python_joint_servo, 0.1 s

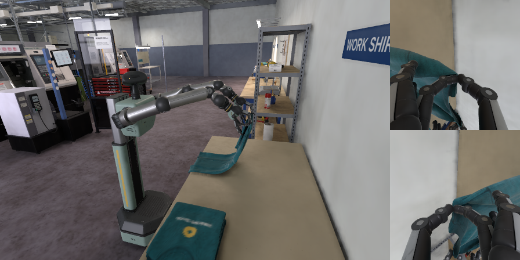R joints 112 8 -106 36 -51 3 -64, 903 -121 385, 77 12 -62, -62 -9 -78, 0, tips 0 -12 143, 23 78 145, 0 3 141, -23 78 145. L joints 112 3 -111 29 -49 11 -64, 908 100 381, 76 -16 -63, 62 -12 77, 0, tips 0 12 144, 23 -78 145, 0 -1 141, -23 -86 142. Torso joints 681. Base. Camera 939 -1365 822, -28 89 -36, 96 28 -3
right.servo_j([1.954, 0.136, -1.849, 0.629, -0.898, 0.056, -1.112])
right.gripper.move(0.000)
right.move_thumb(0.000, -0.012, 0.143)
right.move_index(0.023, 0.078, 0.145)
right.move_middle(0.000, 0.003, 0.141)
right.move_ring(-0.023, 0.078, 0.145)
left.servo_j([1.949, 0.056, -1.942, 0.514, -0.852, 0.197, -1.109])
left.gripper.move(0.000)
left.move_thumb(0.000, 0.012, 0.144)
left.move_index(0.023, -0.078, 0.145)
left.move_middle(0.000, -0.001, 0.141)
left.move_ring(-0.023, -0.086, 0.142)
torso.move(0.681)
base.move(0.000, 0.000, 0.000)

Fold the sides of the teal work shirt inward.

right.move_thumb(0.000, 0.014, 0.128)
right.move_middle(0.000, -0.027, 0.120)
left.servo_j([1.949, 0.057, -1.942, 0.515, -0.852, 0.197, -1.108])
left.move_thumb(0.000, -0.016, 0.127)
left.move_index(0.023, -0.078, 0.144)
left.move_middle(0.000, 0.028, 0.120)
